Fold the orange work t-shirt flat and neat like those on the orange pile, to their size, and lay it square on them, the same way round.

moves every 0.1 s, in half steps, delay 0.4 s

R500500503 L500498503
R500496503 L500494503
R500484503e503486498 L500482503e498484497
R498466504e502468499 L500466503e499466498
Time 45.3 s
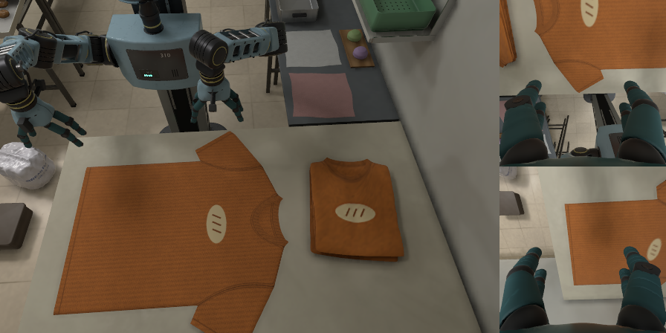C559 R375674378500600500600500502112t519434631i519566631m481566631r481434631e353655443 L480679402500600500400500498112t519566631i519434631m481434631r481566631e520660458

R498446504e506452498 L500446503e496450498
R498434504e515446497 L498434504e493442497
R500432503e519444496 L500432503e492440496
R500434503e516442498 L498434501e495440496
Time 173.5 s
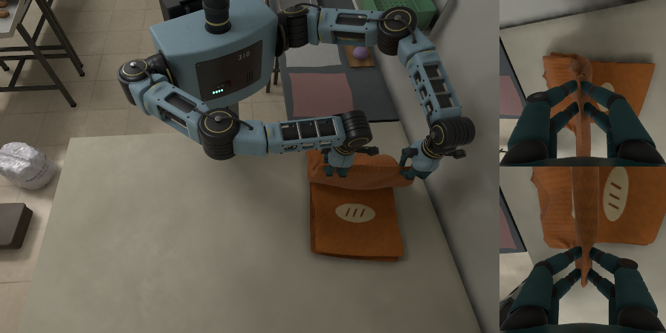C559 R564704372501599515493515401002t520494629i519512631m481511631r481492631e486650363 L618703369502599514494514401000t518502631i519486631m481490631r481507630e598637435

R494524477493500500500 L495522476493500497500
R495522479493500500500 L495522479493500497500
R496520481493500500500 L496520481493500497500
R496516483493500500500 L496516483494500499500
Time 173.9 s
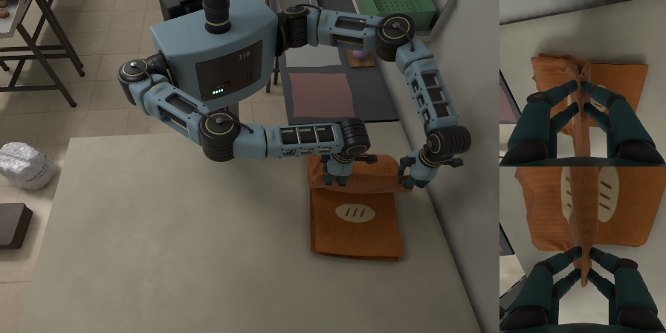C559 R563708368501599510494511401002t520494629i519512631m481511631r481492631e486651362 L618708364503599510494510401000t518502631i519486631m481490631r481507630e597639432

R496512491
L497504495
Lm500541467
hold
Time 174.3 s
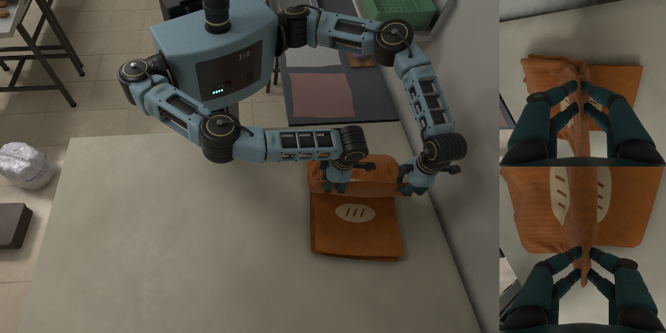C559 R563712364501600507493507400002t520494629i519512631m481511631r481492631e486653363 L618712360504600507494507400000t518502631i519486631m481490631r481507630e596641429

R496498501
hold
hold
hold
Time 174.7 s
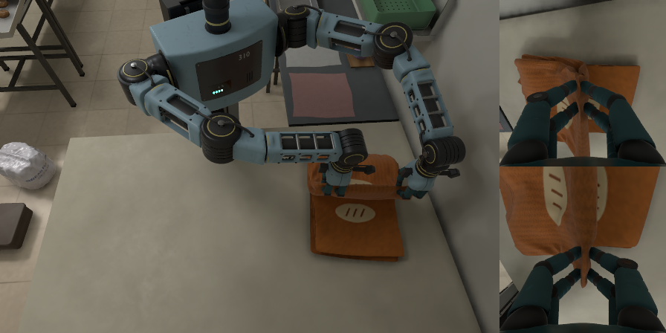C559 R563714362500600505493505400002t520494629i519512631m481511631r481492631e486653363 L618714359504600506493506400000t518502631i519486631m481490631r481507630e596642428

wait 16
R497496502e503506505 Le496504498
Re502510503 Le497512500
Re502514503 Le497518500
Re502518503 Le497524502
Re502522503 L497496502e496526501
Re503526505 Le496532501
Re503530505 Le496534501
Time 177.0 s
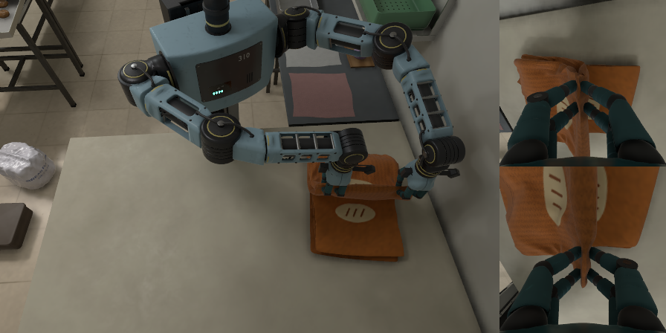C559 R563714362500600505493505400002t520494629i519512631m481511631r481492631e486654363 L618714359504600505493506400000t518502631i519486631m481490631r481507630e596643428

Re505528507 Le496536501
R496498501e504528509 Le494534499
Re504530509 Le493536497
Re505530511 Le492536496
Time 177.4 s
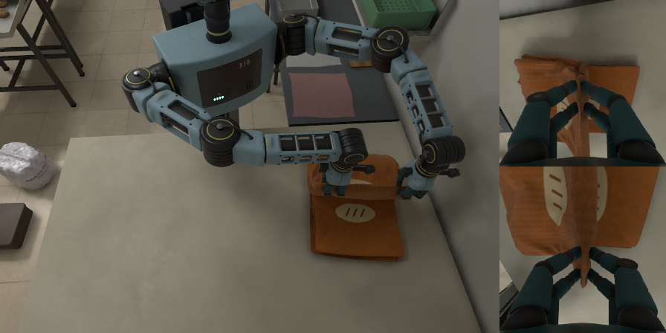C559 R563714362501600505493505400002t520494629i519512631m481511631r481492631e486657363 L618714359504600505493506400000t518502631i519486631m481490631r481507630e595646429

Re507532513 Le492536496
Re507530513 Le491536494
R496500501e507528513 L496498501e491534494
R496500501e507524513 L496500501e493530493
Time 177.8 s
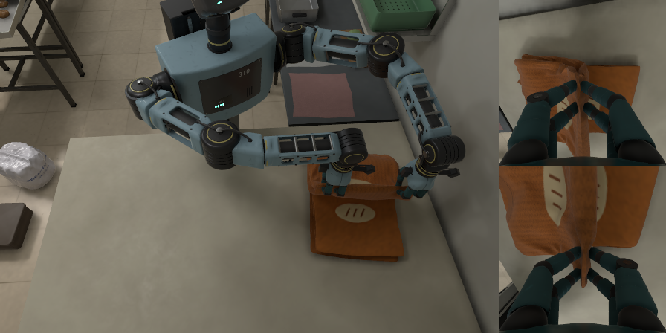C559 R563714362500600505493505400002t520494629i519512631m481511631r481492631e486661363 L618714359504600505493506400000t518502631i519486631m481490631r481507630e595651430

Re505518511 Le494524495
hold
hold
hold
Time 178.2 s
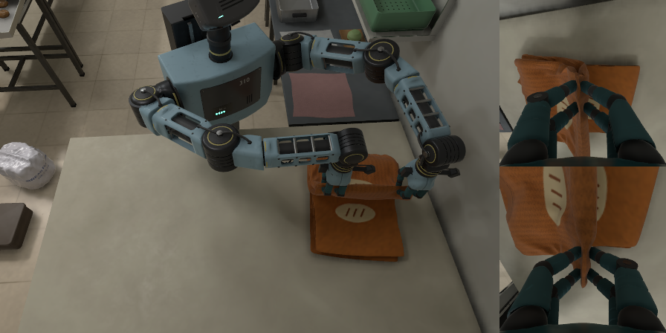C559 R563714362500600505493505400002t520494629i519512631m481511631r481492631e486665364 L618714359504600505493506400000t518502631i519486631m481490631r481507630e594656430

hold
hold
hold
R496506498 L498504497497500500500
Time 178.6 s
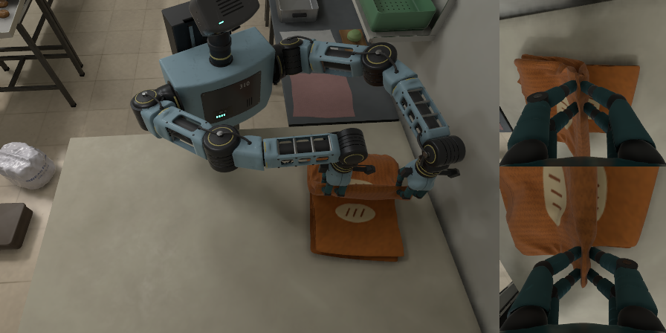C559 R563714362500600505493505400002t520494629i519512631m481511631r481492631e486667365 L618714359504600505493506400000t518502631i519486631m481490631r481507630e594659430

R497512492497498500500 L498510494494500499500
R496516488 L498516487
R496518483494500499500 L497518482494500499500
R496520481494500499500 L496520481494500499500
R494522477494500499500 L495520479493500497500
R494522475494500499500 L495522476493500497500
R494524475493500497500 L494522475492500499500
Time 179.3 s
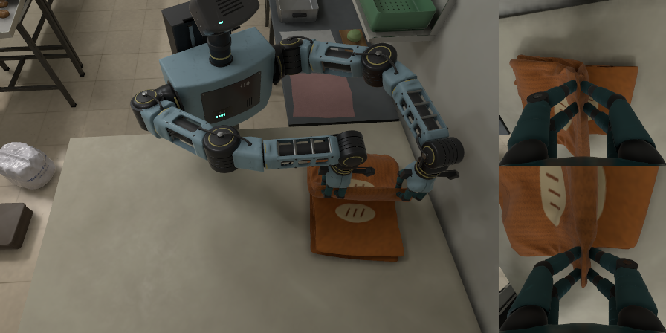C559 R563716361500600504494504400002t520494629i519512631m481511631r481492631e486668365 L618715357504600504493504400000t518502631i519486631m481490631r481507630e594660430

R495526472493500497500 L495526472492498499500
R494528470493500497500 L495526472492498499500
R495528469493500497500 L496528471490498497500
R495528469492500499500 L495528469490500497500
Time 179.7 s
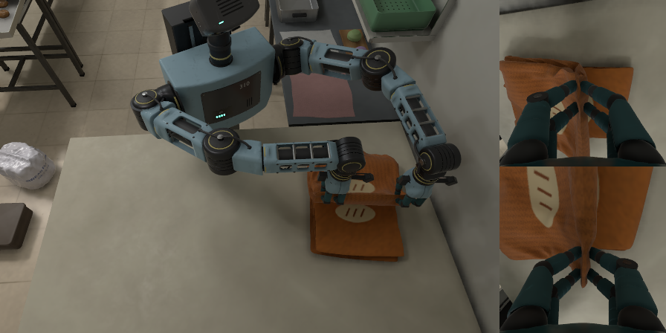C559 R563719357501600502494502400002t520494629i519512631m481511631r481492631e486669364 L618719354505600501493501400000t518502631i519486631m481490631r481507630e593661428

R495528469492500499500 L495528469490500497500
R494530467490498497500 L494528467490500497500
R493530466492498496500 L494530467492500496500
R493530466492500496500 L496530466492500496500
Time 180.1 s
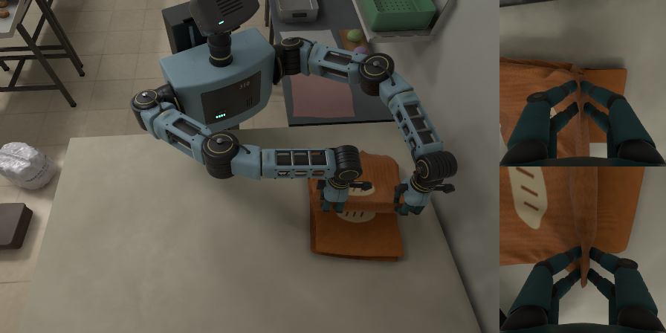C559 R563724352502600498493499400002t520494629i519512631m481511631r481492631e485671363 L618723349505600496494497400000t518502631i519486631m481490631r481507630e592664425

R493530466492500496500 L496532466492500496500
R494530467492500496500 L496530466490500497500
R494530467492498496500 L495530469492500496500
R494530467492498496500 L494528467491500494500
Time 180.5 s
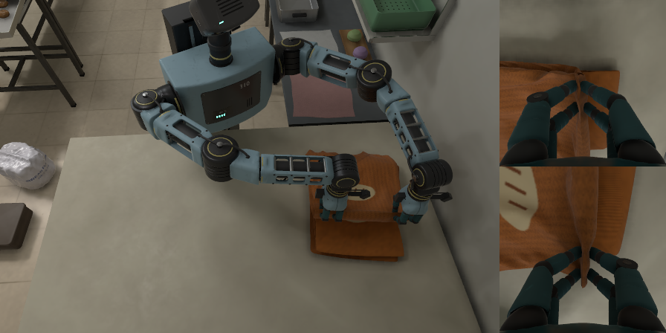C559 R562728347503600494494494400002t520494629i519512631m481511631r481492631e485673361 L617728343507599492494493400000t518502631i519486631m481490631r481507630e591667422

R494528467492500496500 L494528467492498496500
R494526467492500496500 L494524467492498496500
R494522467492500496500 L495522469492498496500
R494520467492500496500 L495520469492500496500
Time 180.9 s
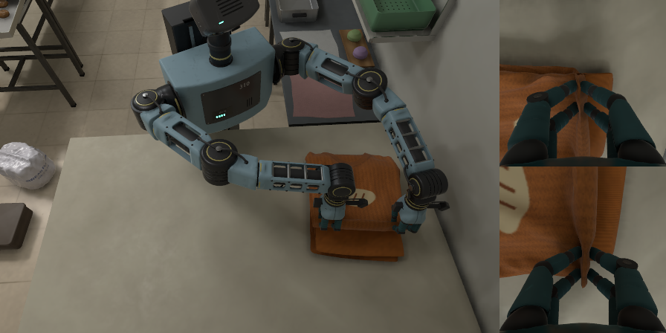C559 R562733342505599491494491401002t520494629i519512631m481511631r481492631e483675360 L617733338508599488493489401000t518502631i519486631m481490631r481507630e588670417

R495518469490500497500 L494518470492500496500
R495516469490500497500 L494516470490500497500
R495514472 L495514472
R495514472493498497500 L496512473493500497500
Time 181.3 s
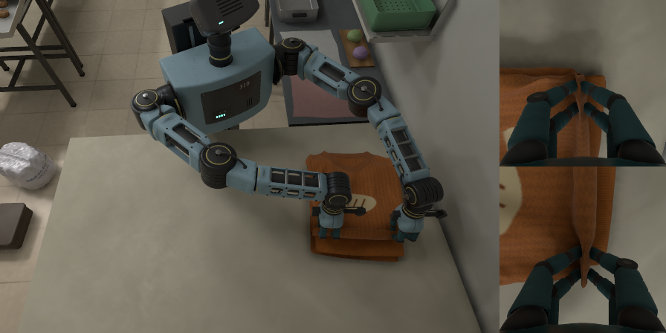C559 R562738336507599487494487401002t520494629i519512631m481511631r481492631e483678359 L617737332510598485494485401000t518502631i519486631m481490631r481507630e585674413

R496512473493498497500 L495512476493498497500
R495510476 L492512481e446536465
R496508483496500498500 Lm500541468e460528475
Rr500539467 L494510495
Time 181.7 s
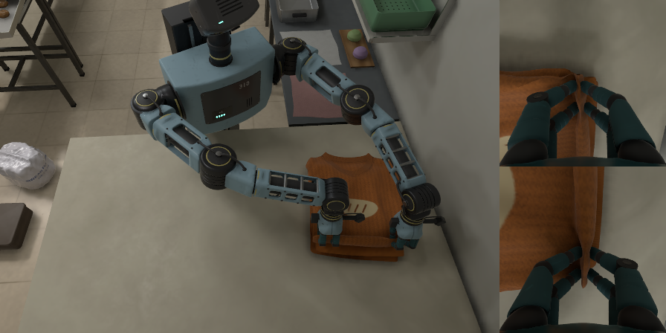C559 R561740331508598483494484402002t520495629i519512631m481511631r481492631e482679359 L617740328511598481494482402000t518502631i519486631m481490631r481507630e580678409

hold
L495508496499500498500
hold
hold
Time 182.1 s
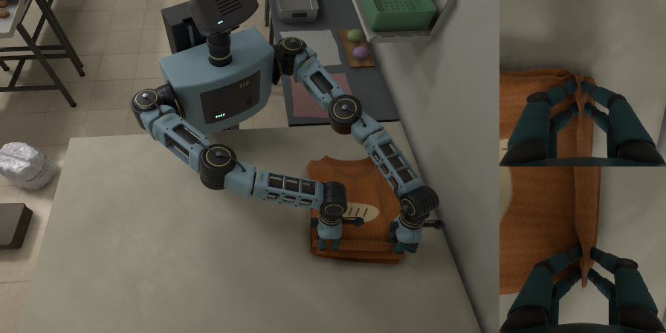C559 R561741328509598481494481402002t520495629i519512631m481511631r481492631e482680359 L616741325512597479494479402000t518502631i519486631m481490630r481508630e572683403

hold
Rt498525484i500460470m500459469r500538470 L497506495t501473480i500541470m500539470r500463470
R498502497t498511493i500474484m500473483r500523484 L497504495497500500500t501488490i500527483m500525484r500477484e508498504
R498500497t499488501i500501497m500501497r500495498 L498502494t501513499i500500497m500497498r500505498e512496506
Rt499476502i500517500m500518500r500478501 L498500494497500500500t500526501i500483500m500480501r500522501e513494508
R499498498t499475502i500521500m500521500r500476501 L498496497496500498500t500528501i500478501m500477501r500525501e521492509
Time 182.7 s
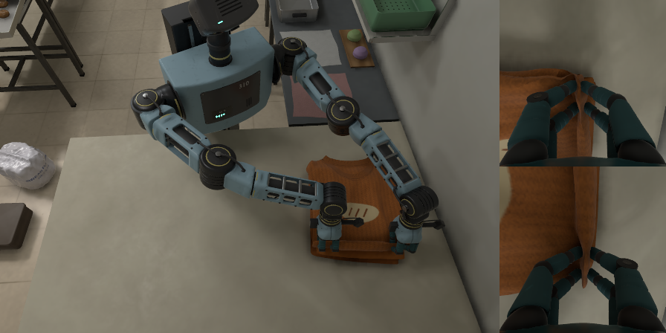C559 R561741328509598480494481402002t520495629i519512631m481511631r481493631e482680359 L616741325513597479494479402000t518502631i519486631m481490630r481508630e571683403

R498494501497500500500t499479501i500519501m500520501r500475501 Lm500477502r500522501e526488516
R498492504t500485500i500508500m500509500r500478500 L496492505496500498500t500506500i500489501m500479501r500509500
R499492506i500502500m500502500r500482500 L497492507i500493501m500481501r500501500
R498494504t500497500i500498500m500497500r500495501 L499492506496500501500
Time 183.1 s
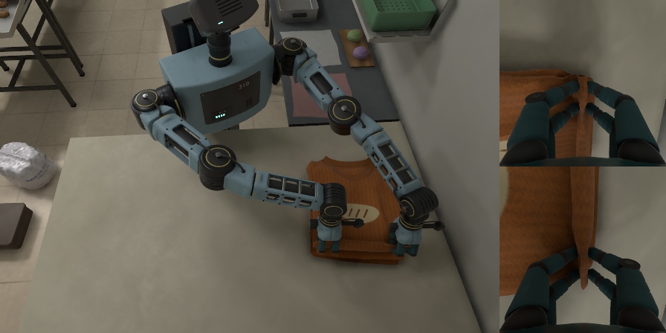C559 R561741327509598480494481402016t519483630i519516630m481516630r481487629e482680358 L616741324513597478494478403014t519515630i519485629m481486629r481514630e572683403

R498494504498500501500t500513499i500484497m500484497r500518498 L499492506t500499500i500498500m500487501
R497492502t500526495i500468490m500468490r500537490 L498494504497500500500i500502500m500491501
R498492501497500500500t500534489i500458479m500458479r500547478 L498492504i500503500m500494501
R497492500497500500500t500523492i500471486m500471486r500532485 L498492504496500498500i500503500m500497500
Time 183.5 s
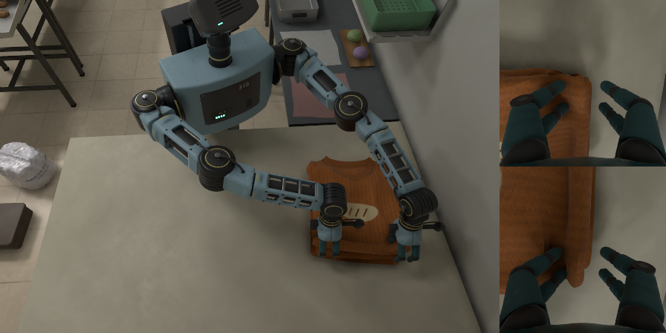C559 R561740327509597479494480402053t519463631i519532631m481533631r481466630e482679358 L616740323513596476493477403049t518532631i519467631m481469630r481533631e576680406

R497492500t500510498i500490497m500485495r500517494 L497492502m500499500
Rt500504501i500499502m500494500r500509499 Lm500501500
R496494501497500500500t500501501i500501503m500497501r500505500 L495494503i500501500m500502501
Rt500501501i500502503m500498501r500504500 Lm500503501
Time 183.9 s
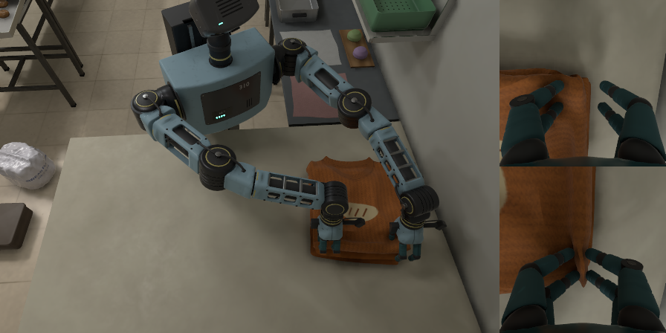C559 R561739327509597479494479402004t519486627i519506623m481509625r481490625e482679358 L616739323513596475494476403049t518531631i519467631m481461631r481532631e578679407

R496496501t500500501i500502502m500500501r500502500 Lm500504500
Rt500499501i500502502m500500501r500501501 Lm500505500
Ri500502502m500500501 Lm500505500
Ri500502501m500501500r500500501 Lm500504500
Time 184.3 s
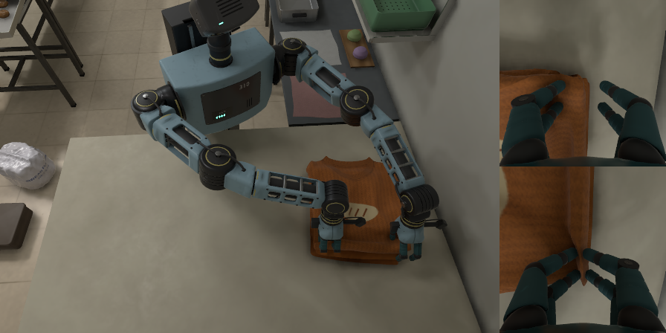C559 R561738327509597478494478403006t518486629i519508627m481511628r481490628e482678358 L616738323514595474494474404047t518531631i519468631m481462631r481532631e580678408

Rt500499501i500502501
hold
Rm500500501
Ri500501500
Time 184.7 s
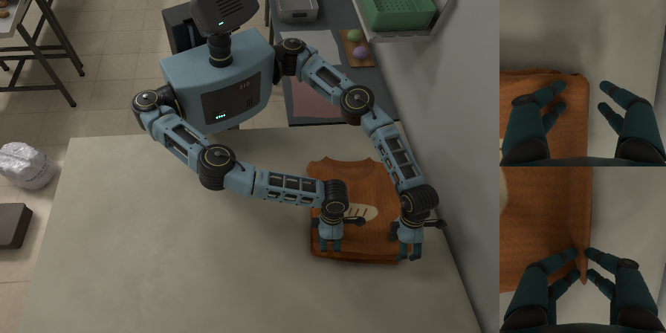C559 R561738327509597477494477403010t518485630i519511629m481513630r481489630e482678358 L616738323514595474494474404047t518531631i519468631m481467632r481532631e580678409

L495498506
hold
hold
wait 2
Rm500500499r500499500
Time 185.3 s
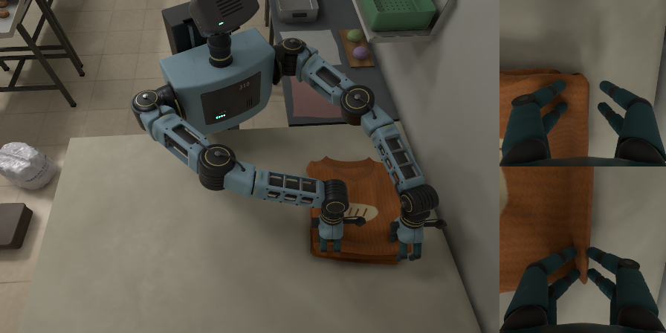C559 R561738327509597477494477403013t518484631i519513630m481514631r481488631e482678358 L616738323514595474494474404047t518531631i519468631m481469632r481532631e580678409

Rt500496501i500505501m500505500r500494501
Rt500488501i500514501m500513501r500485501
Rt500483500i500519500m500518500r500480500
Ri500516500m500515500r500483500
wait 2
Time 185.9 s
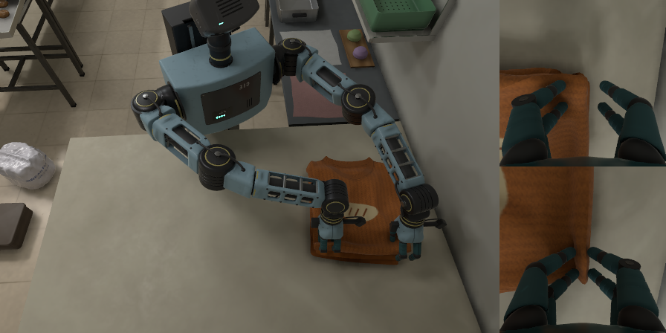C559 R561738327509597477494477403018t518482631i519516631m481517631r481485631e482678358 L616738323514595473494474404047t518531631i519468631m481469632r481532631e581677409

hold
hold
Rm500501500
hold
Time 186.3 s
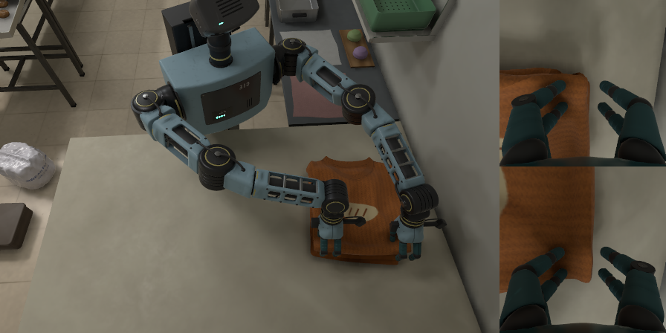C559 R561738327509597477494477403050t518467631i519533631m481533631r481467631e482678358 L616738323514595473494474404047t518531631i519468631m481469632r481532631e581677409

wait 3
R496480505503500500500t500488500i500512500m500512500r500488500 L496488505t500512500i500488500m500488500r500511500
R496462508504500499500t500476500i500524500m500524500r500476500 L496478505t500524500i500477500m500476500r500523500
R497444512504500499500t500473501i500529500m500530500r500470500 L496466508503500500500t500529501i500468500m500467500r500531501
R496438515506504498500i500522499 L495460511t500520500i500475499m500475499r500525500
R494438516508512497500t500490499i500512499 L495456513506500501500t500512499r500515499
R494440516507522495500 L496454515506500501500
R494442516507530493500 L497452517507500503500t500503499
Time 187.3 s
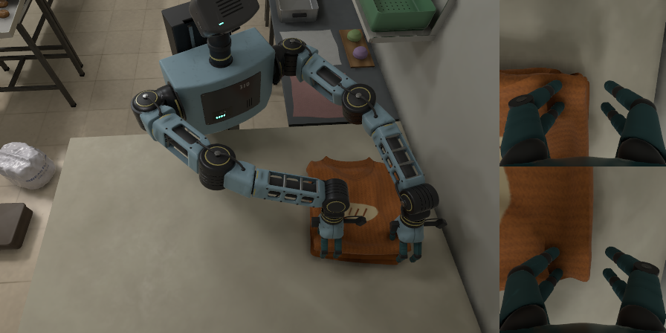C559 R561736327509597478494478403073t518455632i519544632m481544632r481456632e482677358 L616737323514595474494474404068t518543632i519459632m481459632r481541632e581677410

R494440519507536493500 L498450518508500504500
R491438519506538491500t500499500 L498448521508500504500
R491438519506540491500 L497446524508500504500
R488438518507542490500 L496444525508500504500m500499500
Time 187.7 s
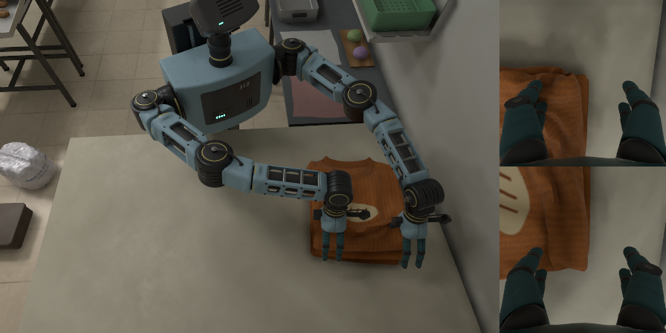C559 R561727329510598481489482402112t518435631i519566631m481566631r481434631e481673358 L616731324513596476494476403112t518565631i519435631m481436632r481566631e581674410

R487438519507544490500 L495444528508500504500
R484440519509544491500 L495442531509500506500
R484442519507544490500 L497442534511500505500
R482444520507544490500 L497444537511500505500
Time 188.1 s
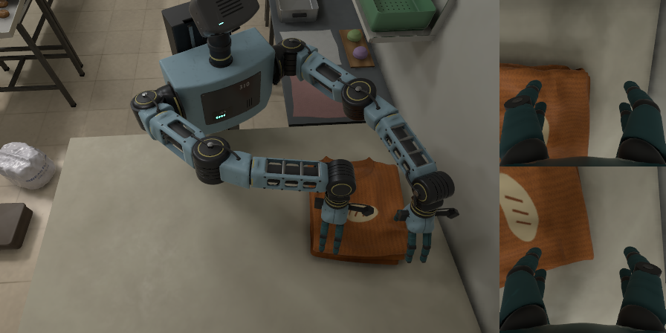C559 R561718332510598482469486406112t518434631i519566631m481566631r481434631e480668357 L617723327511597479494480402112t518566631i519434631m481435631r481566631e579671409

R481446518507546490500 L496444540511500505500
R478450518507544490500 L495446541510502503500
R476454517509544491500 L496446542508500504500
R476460517509544491500 L497450544508500504500
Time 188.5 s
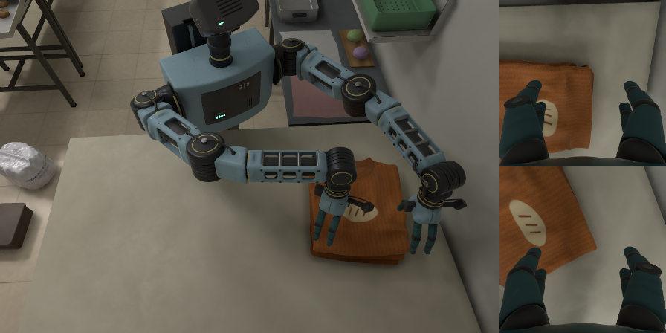C559 R559708335511598483447492416112t518434631i519566631m481566631r481434631e478663357 L617714331508598484495484401112t518566631i519434631m481434631r481566631e578668409

R476464515509542491500 L498450546509500506500
R475470513507542490500 L498454546511500505500
R474474511507540490500 L497456544511500505500
R474478511506538491500 L497460544508500504500
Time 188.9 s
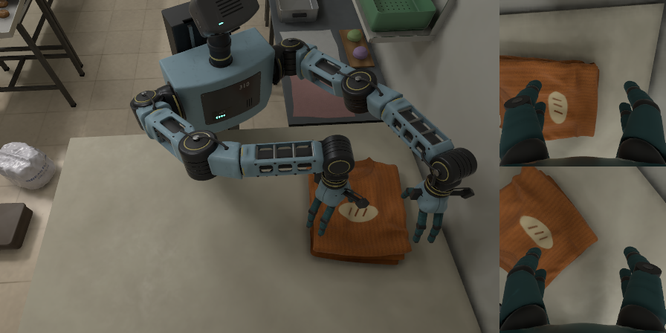C559 R557700337513598484428498431112t518434631i519566631m481566631r481434631e474659355 L617706336506599489494489401112t518566631i519434631m481434631r481566631e578664410

R474482511507536493500 L496460542508500504500
R475486510505532494500 L496464542
R477490509505530494500 L496468540507500503500
R477494506505526494500 L497472537507500503500
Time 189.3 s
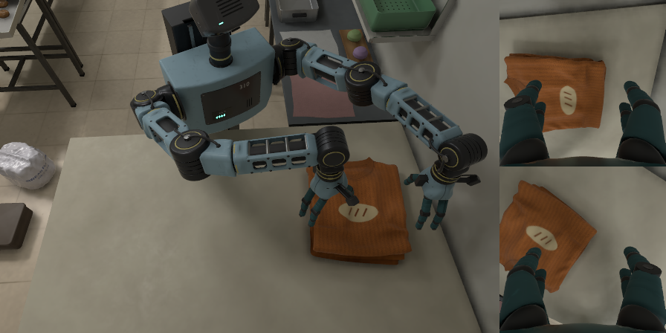C559 R553695339515598485414505449112t518434631i519566631m481566631r481434631e470657353 L617698342504600494495494400112t518566631i519434631m481434631r481566631e580660413

R479496505505524494500 L496476532e503484510
R483498504 L495484523504500502500e500486507
L496490515
hold
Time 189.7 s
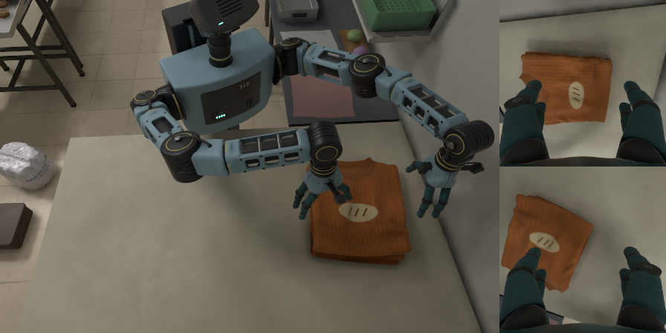C559 R550693341516598485406510466112t518434631i519566631m481566631r481434631e466655351 L617693348502600497495497400112t518566631i519434631m481434631r481566631e583656417

hold
hold
hold
R495498513501494502500 L500506510500500497500
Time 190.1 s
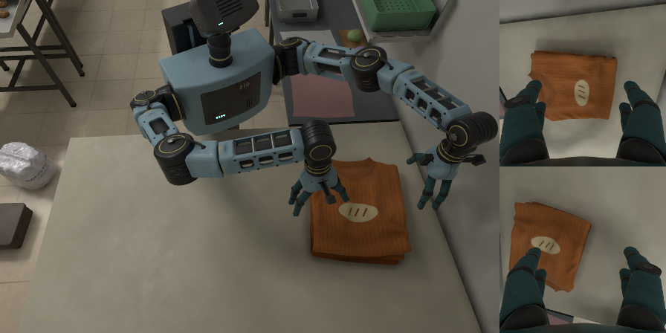C559 R548692341517597485404513476112t518434631i519566631m481566631r481434631e463655350 L617690352501600499495499400112t518566631i519434631m481434631r481566631e584654420

R493498525500488503500 L504514517499500496500
R492500537501480504500 L510522525500500493500
R490502544501474504500 L515526528499500491500
R490506549501470504500 L516530530500500490500
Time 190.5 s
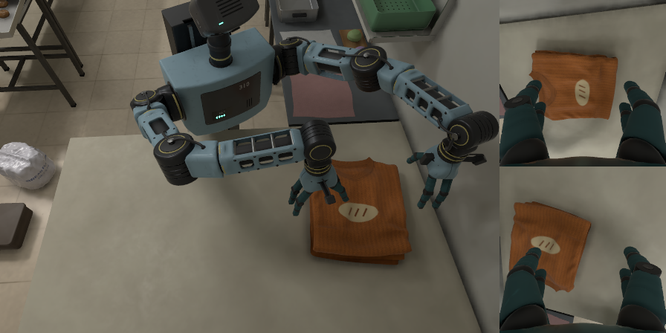C559 R548693341517597485404513477112t518434631i519566631m481566631r481434631e463655350 L618690352500600500495500400112t518566631i519434631m481434631r481566631e584654419

R490510551499468506500 L516534530499500488500
R488514553500466507500 L518536532499500488500
R488518555500464507500 L520540532498500487500
R487522558503462508500 L522544534500500486500
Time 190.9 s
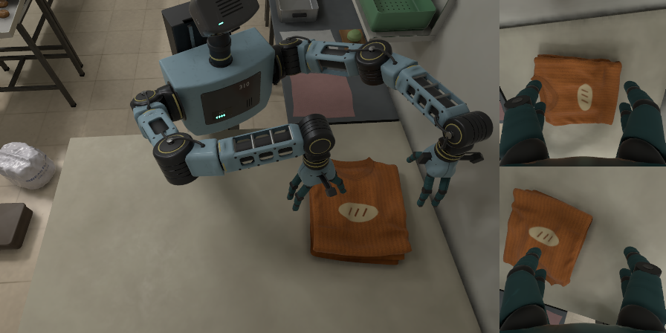C559 R547693347516598487406511467112t518434631i519566631m481566631r481434631e463655350 L620693356504600500495500400112t518566631i519434631m481434631r481566631e588653425

R489526557503460508500 L522546531500500486500
R488532555503458508500 L522548531498500484500
R488536553500456507500 L521550529498500484500
R490542551500456507500 L521552529498500484500
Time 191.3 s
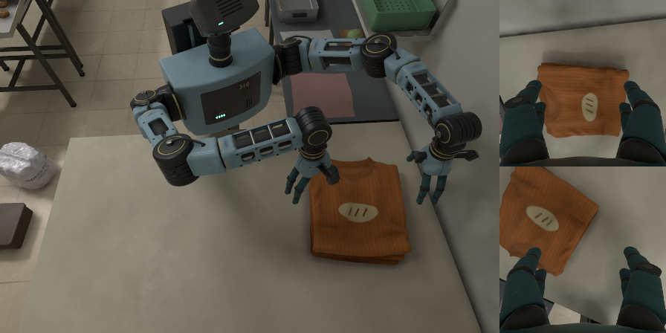C559 R546695355515598490414508450112t518434631i519566631m481566631r481434631e463655349 L623699360511599499495500400112t518566631i519434631m481434631r481566631e593654433

R489546550501454509500 L523554528500500483500
R491550546501454509500e513520501 L521554527500500483500
R491554543501454509500 L521556522500500483500
R492556537501454509500 L520556520498500484500
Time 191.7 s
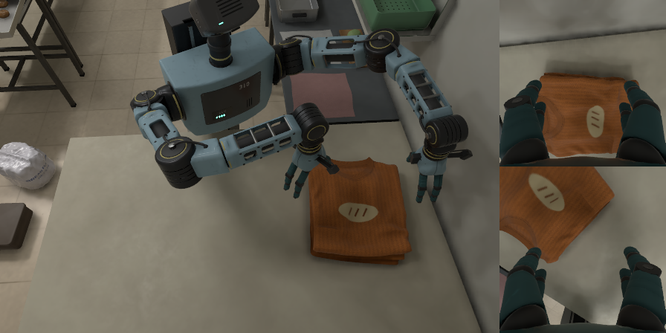C559 R544700364513599494427505432112t518434631i519566631m481566631r481434631e463657349 L628707365520598498495499400112t518566631i519434631m481434631r481566631e597655439

R493560535501454509500 L519556516498500484500e513528515
R494562529501454509500 L519556513498500484500e513532508
R494564526501454509500 L519556509500500483500e510530503
R492564520500456507500 L517556507500500486500e506524498
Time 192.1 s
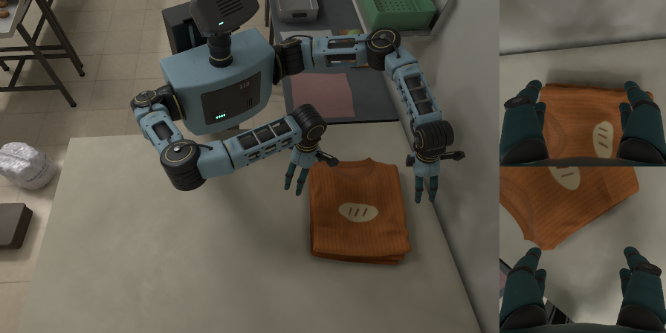C559 R543708371509600497446502416112t518434631i519566631m481566631r481434631e465660349 L632716369529596498495500400112t518566631i519434631m481434631r481566631e599658444

R494562516500458507500 L516554506499500488500e506528498
R495562511502460506500 L515552504499500491500e507532495
R496562508502462506500 L514552502
R496564505501472504500 L513550501
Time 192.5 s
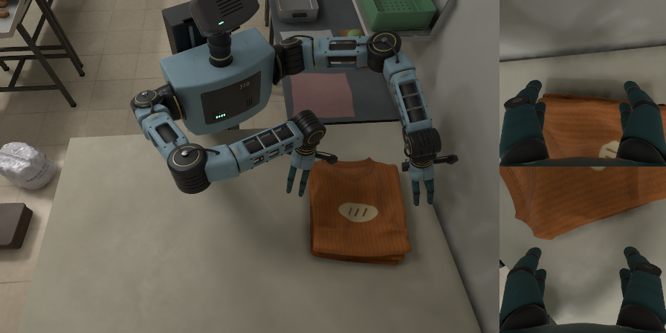C559 R543718376504600499469500405112t518434631i519566631m481566631r481434631e468665349 L635725370537593498495500400112t518566631i519434631m481434631r481566631e601662446

R497568502 L510548500
R497570502 L508544501
R496574501 L508540501
R498570501 L506538501
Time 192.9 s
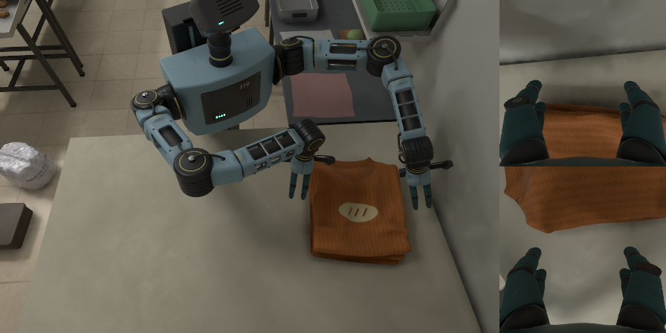C559 R542728377501600500490500400112t518434631i519566631m481566631r481434631e470670349 L638734371541591498495500400112t518566631i519434631m481434631r481566631e602666446

R497564500 L506532501
R498544501 L503522500
hold
R497508502
